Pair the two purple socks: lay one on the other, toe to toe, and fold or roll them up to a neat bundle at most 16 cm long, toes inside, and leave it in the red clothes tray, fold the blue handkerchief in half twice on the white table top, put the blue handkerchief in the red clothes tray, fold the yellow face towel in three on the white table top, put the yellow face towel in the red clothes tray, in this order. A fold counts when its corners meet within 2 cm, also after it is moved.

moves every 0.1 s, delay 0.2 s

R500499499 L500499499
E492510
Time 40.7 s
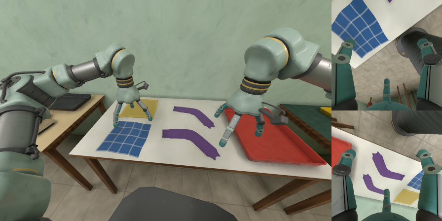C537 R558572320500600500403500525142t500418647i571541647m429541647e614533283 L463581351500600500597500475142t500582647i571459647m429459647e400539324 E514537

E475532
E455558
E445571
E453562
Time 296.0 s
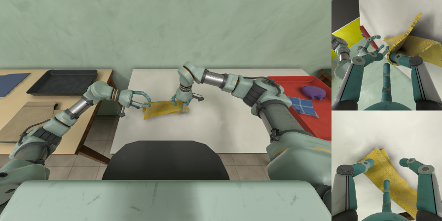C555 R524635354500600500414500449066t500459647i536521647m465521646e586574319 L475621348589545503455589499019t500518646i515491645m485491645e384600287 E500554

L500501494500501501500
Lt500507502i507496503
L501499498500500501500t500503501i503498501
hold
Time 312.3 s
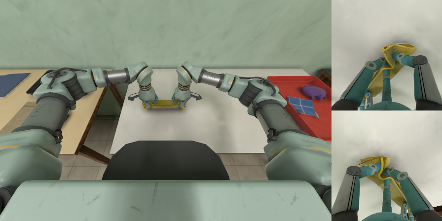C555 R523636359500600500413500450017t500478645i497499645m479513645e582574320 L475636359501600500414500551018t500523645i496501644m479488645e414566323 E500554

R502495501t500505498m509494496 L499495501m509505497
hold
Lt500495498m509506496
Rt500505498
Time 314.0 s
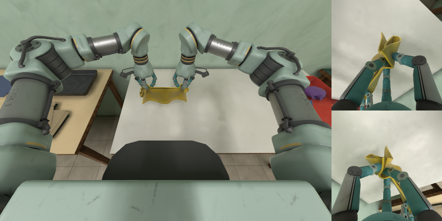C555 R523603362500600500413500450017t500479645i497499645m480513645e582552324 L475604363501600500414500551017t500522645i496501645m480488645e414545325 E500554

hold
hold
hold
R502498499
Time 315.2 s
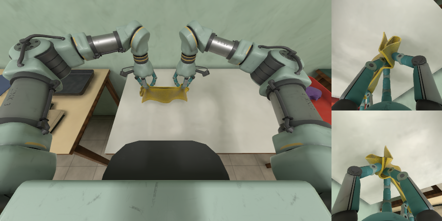C555 R523603362500600500413500450017t500479645i497499645m480513645e582552324 L475603362501600500414501551017t500522645i496501645m480488645e415544325 E500554

B499457501
B499452501
B499448500
B498444500
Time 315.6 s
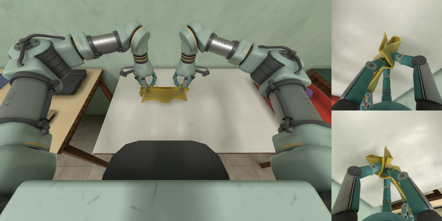C555 R523603362500600500413500450017t500479645i497499645m480513645e580552323 L475603362500600500414500551017t500522645i496501645m480488645e413544325 E500554

B498440500
L500498498 B498436500
B499433500
B499431500
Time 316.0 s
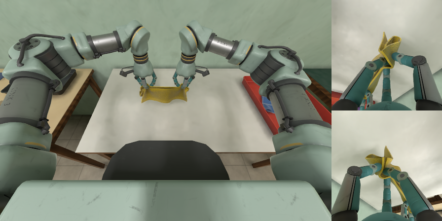C555 R523603362500600500413500450017t500479645i497499645m480513645e579552324 L475603362500600500414500551017t500522645i496501645m480488645e412544325 E500554

B498429500
B498426500
B498424501
B498423501
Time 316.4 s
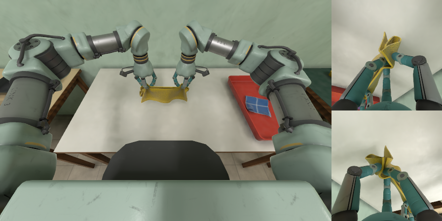C555 R523603362500600500413500450017t500479645i497499645m480513645e582552323 L475603362500600500414500551017t500522645i496501645m480488645e415544324 E500554

B498423500
B498422500
B498422500
B498422501
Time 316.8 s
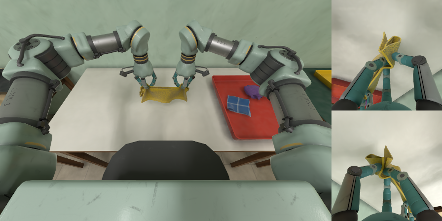C555 R523603362500600500413500450017t500479645i497499645m480513645e581552324 L475603362500600500414500551017t500522645i496501645m480488645e415544325 E500554

B498422500
B498423500
B498424500
B499426501
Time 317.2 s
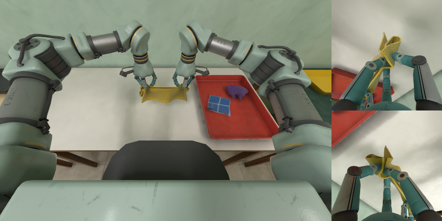C555 R523603362500600500413500450017t500479645i497499645m480513645e581552324 L475603362500600500414500551017t500522645i496501645m480488645e415544325 E500554

B499428501
B498431500
B498434500
B498437500
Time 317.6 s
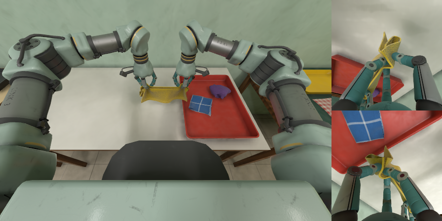C555 R523603362500600500413500450017t500479645i497499645m480513645e581552323 L474603362500600500414500551017t500522645i496501645m480488645e414544324 E500554

B499440500
B498443500
B499447500
B499452501
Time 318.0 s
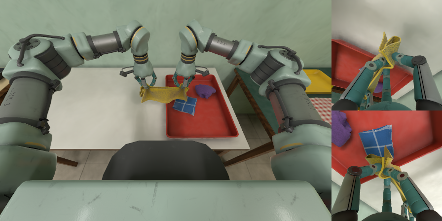C555 R523603362500600500413500450017t500479645i497499645m480513645e578552324 L474603362500600500414500551017t500522645i496501645m480488645e411544325 E500554

B499457500
B499461500
B499465500
B499470501
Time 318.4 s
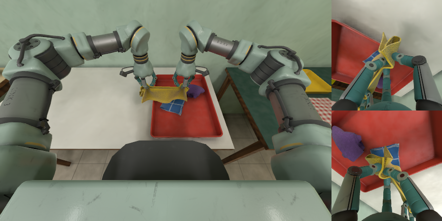C555 R523603362500600500413500450017t500479645i497499645m480513645e579552324 L474603362500600500414500551017t500522645i496501645m480488645e412544324 E500554

B499476500
B500482500
B500487500
B500492500
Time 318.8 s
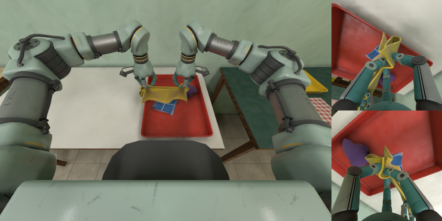C555 R522603362500600500413500450017t500479645i497499645m480513645e580552324 L474603362500600500414500551017t500522645i496501645m480488645e413544325 E500554

hold
hold
hold
R499499499 L499499499
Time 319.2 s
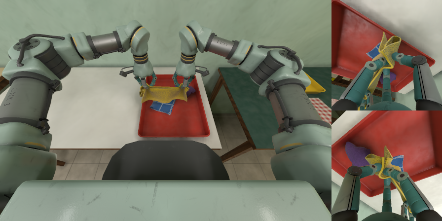C555 R523603362500600500413500450017t500479645i497499645m480513645e581552324 L474603362500600500414500551017t500522645i496501645m480488645e414544324 E500554

hold
R501499499
hold
hold
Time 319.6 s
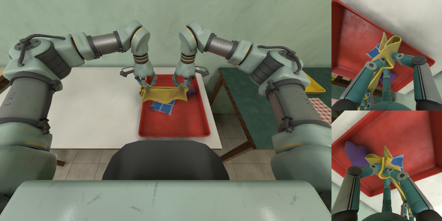C555 R523603362500600500413500450016t500479645i497499645m480513645e581552324 L475603362500600500414500551017t500522645i496501645m480488645e415544325 E500554

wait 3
R503499498 L501499498
R509503495 L507503495
R518510491 L516510491
R529521486 L527521486
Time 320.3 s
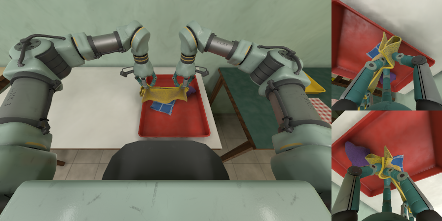C555 R523603362500600500413500450016t500479645i497499645m480513645e582552323 L475603362500600500414500551017t500522645i496501645m480488645e415544325 E500554

R536532481 L534532482500501500500
R531541479 L530541480
R521546479 L520545479
R510541474 L508541474
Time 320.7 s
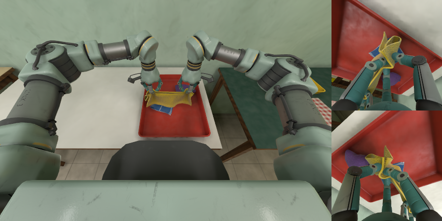C555 R531611358500600500413500450016t500479645i497499645m480513645e589556321 L483611358500600500414500551017t500522645i496501645m480488645e419548326 E500554

R503533469 L501534468
R501523463 L499525463
R500518461 L499518460
R501515462 L499514463
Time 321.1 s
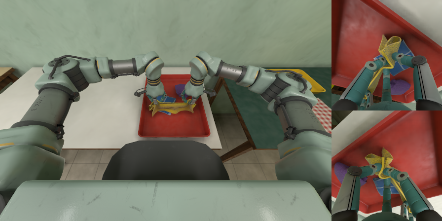C555 R534625348500600500413500450016t500479645i497499645m480513645e597567315 L487625349500600500414500551017t500522645i496501645m480488645e420560326 E500554

R501513467 L499512468
R501508478 L499508478
hold
hold
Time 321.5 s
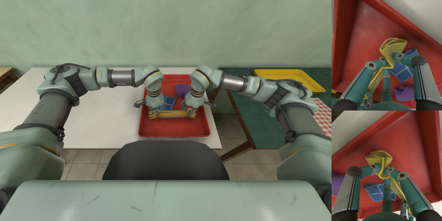C555 R534629339500600501413500450016t500479645i497499645m480513645e599571313 L486629339500600500414500551017t500522645i496501645m480488645e418563326 E500554

hold
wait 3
R500504490 L499505491
R500511482 L499512482
R501519473 L499520474
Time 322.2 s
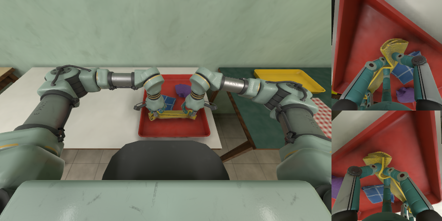C555 R534630337500600500413500450016t500479645i497499645m480513645e600572312 L487630337500600500414500551017t500522645i496501645m480488645e417564325 E500554

R501523471500501500500 L499523470
R501523472 L499523472
R500521476 L499521475
R500514483 L499514484
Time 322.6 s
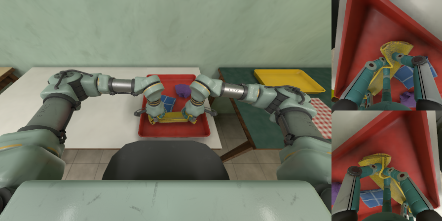C555 R534635331500600500413500450016t500479645i497499645m480513645e602576310 L487635331500600500414500551017t500522645i496501645m480488645e417569324 E500554

hold
hold
hold
hold
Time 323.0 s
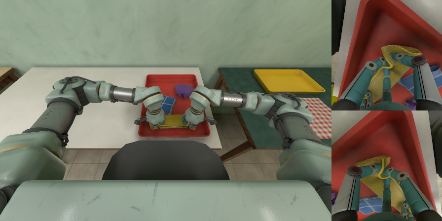C555 R534641325500600500413500451016t500479645i497499645m480512645e602580308 L487641325500600500414500551017t500522645i496501645m480489645e417573323 E500554

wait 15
Rt500503499i496497496m507495497 L498500498t500497499i496503496m507504497
R501499498t500496500i511506501m500499499 Lt500504500i512494501m500500499
Rt500488502i528516503m492504501 L498499497t500511501i529484503m492495501
R500498498t500486501i533518502m489506501 Lt500514501i533482502m489494501
R499496498t500487501i527515501m488506501 L500496497t500513502i527485501m489493502
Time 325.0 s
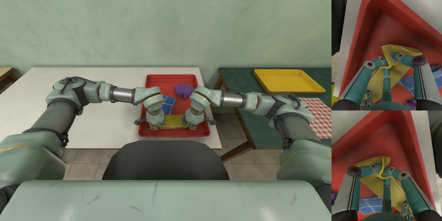C555 R535641324500600500413500451022t500475645i505504645m478513645e603581308 L486641325500600500414500551023t500525645i506496645m478488645e417574323 E500554

R499493497t500490501i514508500m490505501 L500493498t500509501i514492500m491494501
R500487497i506503500m493504501 L500487497t500506501m493496501
R501480497t500499500m498501500 L499480497m497498500
R503470496i499499500m501500500 L496470496t500499500i499501500m501501500
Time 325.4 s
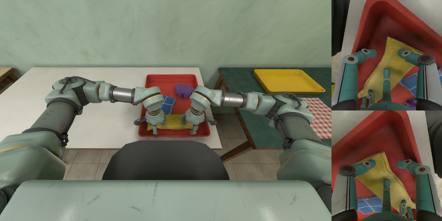C555 R535639324500600500413500451060t500461647i531518647m466519647e603580308 L486639324500600500414500551059t500539647i531482647m467481647e417573323 E500554

R505463494t500506499i494496499m507496499 L494463494t500494499i494504499m507504499
R506461493t500503500i501500500m503499500 L493462493t500497500i501500500m503502500
R506466494t500503499i498499499m504498499 L494466493t500496499i497501499m504502499
R504477495t500499500i503502500m499501500 L495477495t500501500i503498500m499499500
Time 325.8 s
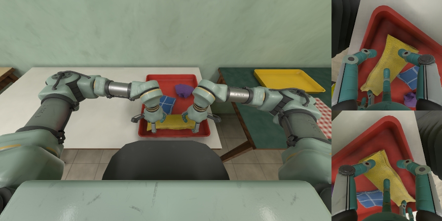C555 R536631323500600500413500451054t500464646i528516646m469518646e604575309 L485631323500600500414500551054t500536647i529484646m469482646e415568324 E500554

hold
hold
hold
hold
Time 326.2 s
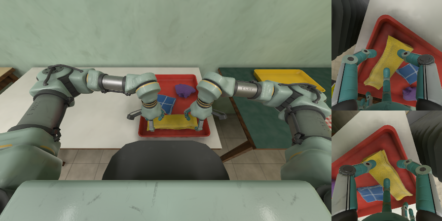C555 R537624322500600500413500451055t500464646i530517646m469518646e606570309 L484624322500600500414500551055t500536646i530482646m469482646e414563324 E500554

R509493501t500491500i508505500m492504500 L490493501t500509500i508495500m492496500
R520486503t500483500i516509500m485509500 L479486503t500517500i515491500m485491500
R537475506t500478500i520512500m480511500 L462476506t500522500i520489500m480489500
R549468507 L451468507
R557463508i508505500 L442463508t500508500
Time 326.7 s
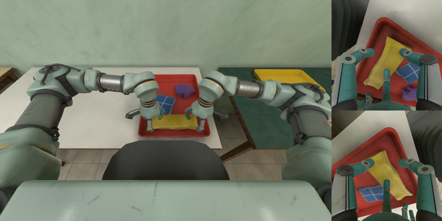C555 R539622322500600500413500451070t500456646i537521646m463522646e608569308 L481622322500600500414500551071t500544647i537478646m463479646e411561323 E500554

R558462508m497502500 L441462508i503498500
R551467507 L448467507
R540474505 L460474506
R524484503 L475484504
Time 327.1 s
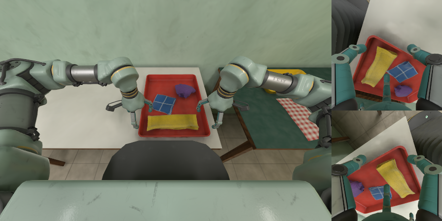C555 R556612325500600500413500451103t500440646i551530646m448530646e621560297 L464612326500600500414500551103t500560647i551471646m449471646e395553316 E500554

R512492501
hold
L499499499
hold
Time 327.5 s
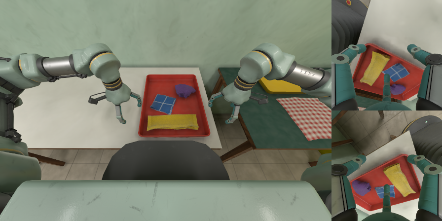C555 R567605326500600500413500451104t500440646i551530647m448530647e627555290 L454605328501600500414500551104t500560647i552470646m448470646e386548309 E500554

hold
hold
hold
hold
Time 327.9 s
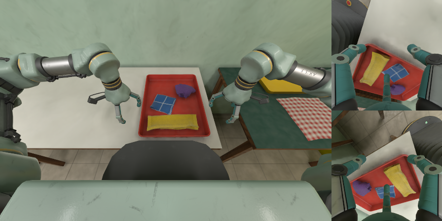C555 R567605326500600500413500451104t500440646i551530647m448530647e627555290 L454605328500600500414500551104t500560647i552470646m448470646e386548309 E500554

hold
hold
hold
hold
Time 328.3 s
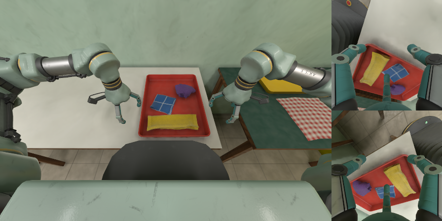C555 R567605326500600500413500451104t500440646i551530647m448530647e627555290 L454605328500600500414500551104t500560647i552470646m448470646e386548309 E500554

done
